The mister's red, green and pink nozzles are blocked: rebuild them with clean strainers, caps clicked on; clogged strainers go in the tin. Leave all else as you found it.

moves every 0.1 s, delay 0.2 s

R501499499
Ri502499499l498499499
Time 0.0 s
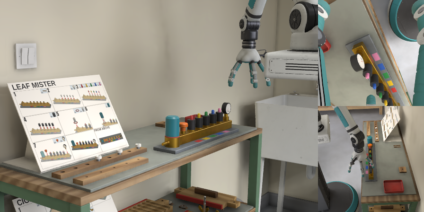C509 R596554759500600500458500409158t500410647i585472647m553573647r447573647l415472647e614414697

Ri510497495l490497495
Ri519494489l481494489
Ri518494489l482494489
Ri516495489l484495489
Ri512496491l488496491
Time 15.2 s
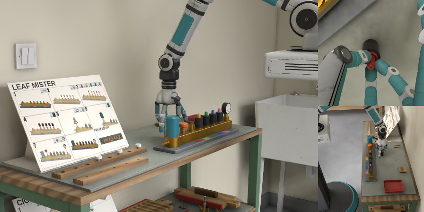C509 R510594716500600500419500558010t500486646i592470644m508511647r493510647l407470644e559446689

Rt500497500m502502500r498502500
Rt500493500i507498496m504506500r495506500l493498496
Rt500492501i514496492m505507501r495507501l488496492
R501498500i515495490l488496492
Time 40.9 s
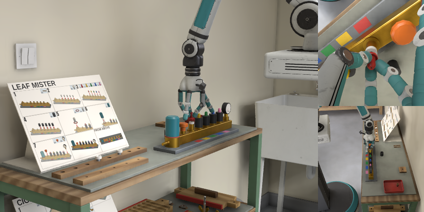C509 R532580700500600500419500558007t500489646i597468642m507510646r493509646l400467640e572426680

R501504500
R502503500
hold
hold
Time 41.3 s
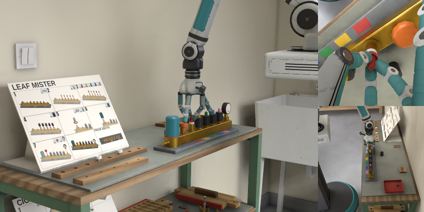C509 R532582700500600500419500558007t500489646i597468642m507510646r493509646l400467640e571427681

R501499500t500511494m494492495r506492495
R501498500t500505498i501500499m497497498r503497498
Rt500499500i501500500m500501500r500501500
hold
Rt500499499i501499499m500500499r500500499
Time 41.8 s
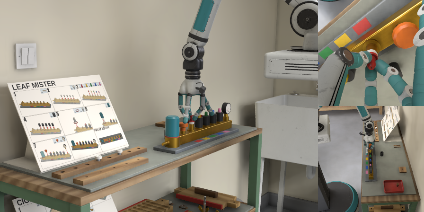C509 R532582700500600500419500558008t500488646i596469642m507510646r493509647l400467640e571427681

Rm500500499r500500499
Rt500498500i501500500m501501500r499502500l499500499
Rt500494500i504499498m504505500r496506500l497499498
R501498500t500490500i509497493m506508500r494509500l492497494
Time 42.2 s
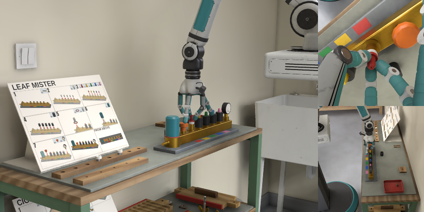C509 R532582700500600500419500558011t500486646i598468641m508511646r492511646l400468640e571427681

R501496500t500489500i506498495m507510500r493510500l492498494
R501487501t500490501i508497494m507509501r493509501l495499496
R499478503i509497493m504506501l496499497
R491477512l496498497
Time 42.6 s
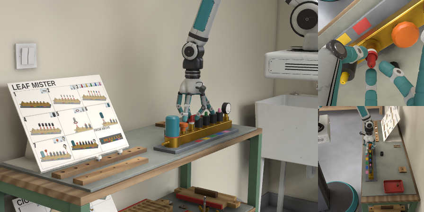C509 R532581700500600500419500558032t500475646i604466637m514519646r486519646l395466636e572425680

R482484521i504499496
R473501527i502499498l496498496
R469519529i503499497l495498495
R470533523
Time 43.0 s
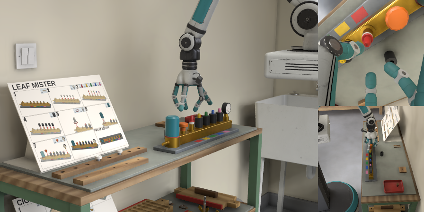C509 R526573707500600500419500558042t500471647i610464632m517524647r483524647l392465634e573426682

R474538514
R482532507
R489521503
R496510501
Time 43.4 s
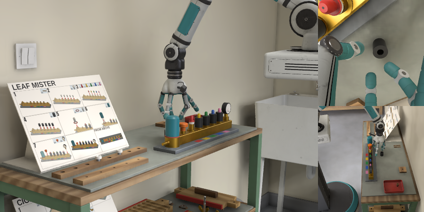C509 R513587715501600499419501558042t500471647i611464631m517524647r483524647l388463629e562441688

R500503500
hold
hold
hold
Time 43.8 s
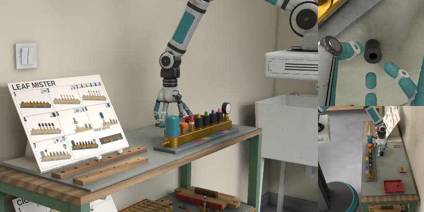C509 R511592716500600500419500558042t500471647i611464631m517524647r483524647l388463629e561444689

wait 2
R501500499
hold
R501499500
hold
R500501501
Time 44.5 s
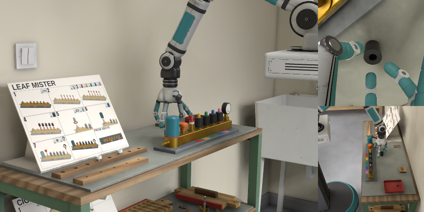C509 R511592715500600500419500558042t500471647i611464631m517524647r483524647l388463629e560444688

R499509502
R498518503
R498520503
R500517501
R501509500
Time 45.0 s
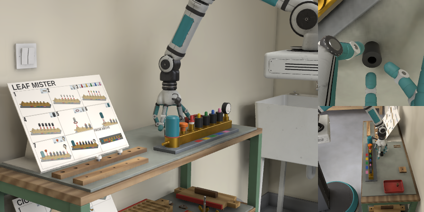C509 R510598716500600500419500558042t500471647i611464631m517524647r483524647l388463629e558450690

hold
hold
Rt500502500m499499500r502498500
R501500500t500506500m497496500r504495500
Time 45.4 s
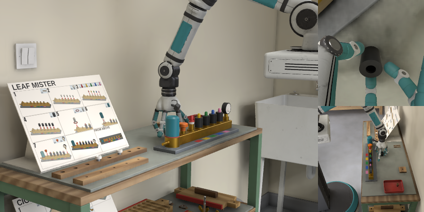C509 R510601716500600500419500558042t500471647i611464631m517524647r483524647l388463629e557451691

Rt500509500m495493500r505493500
Rt500508500m494491500r505494500
Rt500506500m497495500r504495500
Rt500506497i501500499m497496497r504495497
Rt500518489i499500501m491488491r510486490l504502504
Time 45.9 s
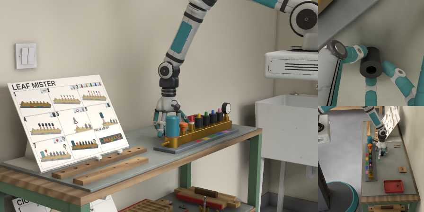C509 R510601716500600500419500558028t500478648i611464631m513518648r487518648l388463629e557452691

Rt500527481i496501504m485480485r515479484l506502505
R501497500t500527481i494502505m485480485r515479484l506502505
R502488499t500528480i493502506m483479483r517476482l506502505
R504477498t500528480i494502505m483478482r517476481l506502505
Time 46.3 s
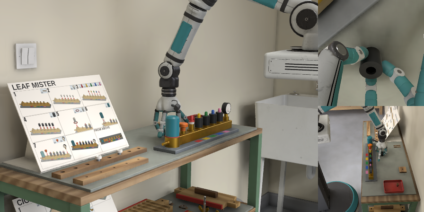C509 R510601716500600500419500558025t500481646i608465633m513517646r488518647l392465633e557451691

R510463495i494502504l506502504
R517453492i497501502l506502504
R522451487i498501501r517475480l506502504
R526454483i496502502m482479483l506502504
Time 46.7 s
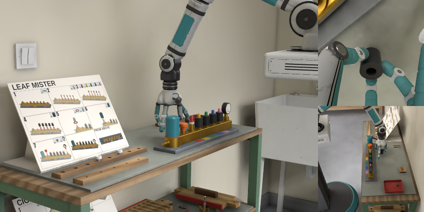C509 R514586714500600500419500558025t500481645i600467640m513517646r488518647l400467639e564438687

R529462478i495502503l507502504
R531473476i495502503l506502503
R528491478i495502503
R523507482i496501502l504502502
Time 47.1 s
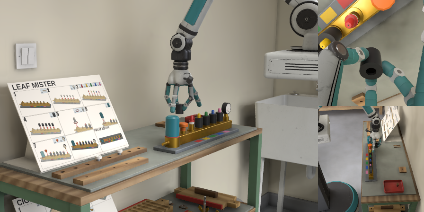C509 R526570705500600500419499558025t500481646i595469642m512517646r487518647l407470643e576422679

R514516490
R506517496
R502511499i498501501
hold
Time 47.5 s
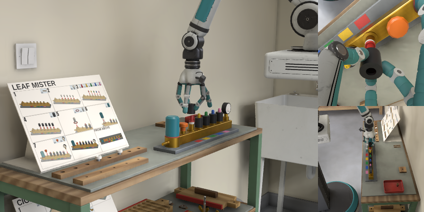C509 R532575700500600500419500558025t500481646i591470644m512517646r487518647l410471645e575423678

hold
hold
R501500501
R501501501
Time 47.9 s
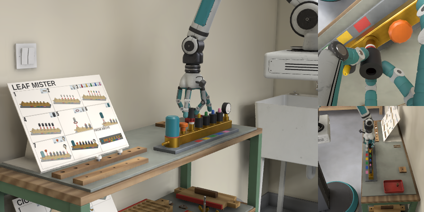C509 R532576700500600500419500558025t500481645i590471645m512517646r487518647l411471645e574423678

R502503501
R502504500
R501505500
R501505500
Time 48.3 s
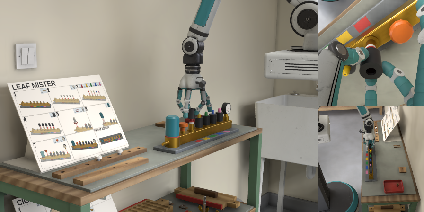C509 R532577700500600500419500558025t500481646i590471645m512517646r487518647l411471645e574424679

R501505500
R501504500
R501504501t500527481i499500500m481479483r519475480
R501505501
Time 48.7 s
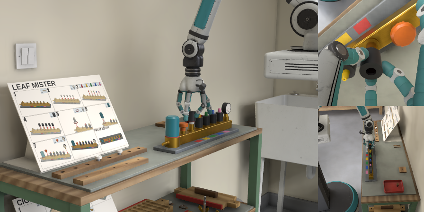C509 R532580700500600500419500558025t500481645i590471645m512517646r487518647l411471645e572426680

R501505500
R502505500
R502505500
R501504500
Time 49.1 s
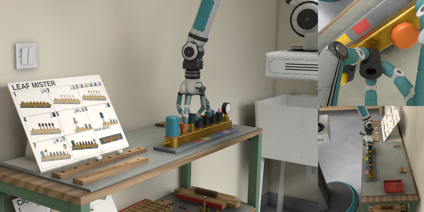C509 R532583700500600500419500558025t500481646i589471645m512517646r487518647l411471645e570427681

R501504500
R501505500
R501505500
R501505501
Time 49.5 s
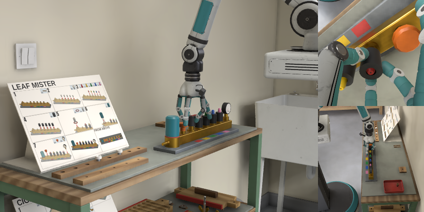C509 R532585700500600500419500558025t500481646i589471645m512517646r487518647l411471645e569429681

R502505501
R502505500
R501504500
R501505500
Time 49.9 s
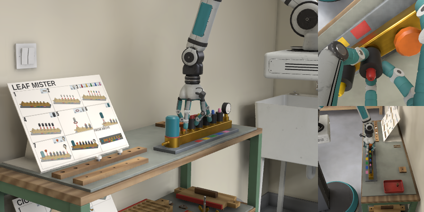C509 R532588700500600500419500558025t500481645i589471645m512517646r487518647l411471645e568431682

R501505500
hold
hold
R502500500t500527482m481480483r519476479
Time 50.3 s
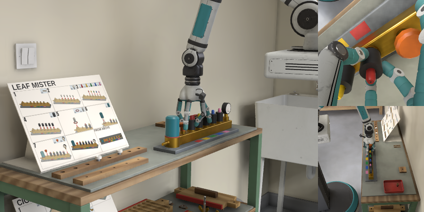C509 R532588700500600500419500558025t500481645i589471645m512517646r487517647l411471645e567431682

R502497500
R501497501
hold
hold
Rt500515492m489489493r510487492
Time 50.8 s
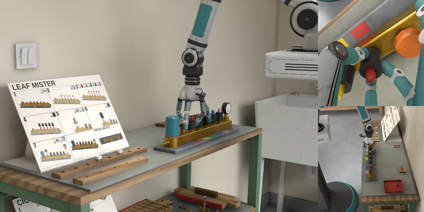C509 R532588700500600500419500558025t500480646i589471645m512517646r487517646l411471645e568431682

R501498501t500500499m500499500r500499500
Rt500499500m500501500r500501500
R502499500
Rt500501499m500501499r500501499
Rt500500499
Rt500496499i502499499m502504499r497503499l498499499
R501496500t500492500i512496493m504506500r496505500l488496493
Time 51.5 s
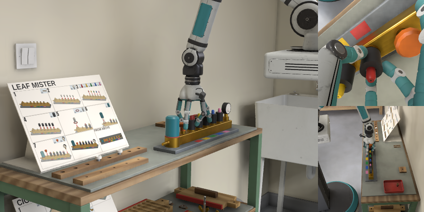C509 R532587700500600500419500558031t500478646i589471645m514519646r486520646l411471645e568431682

R501486500i513496492l484495491
R502476501t500496501i513496492m502502501l485495490
R505469504i511497493r500501500l488496491
R508468509i508497494l495498496
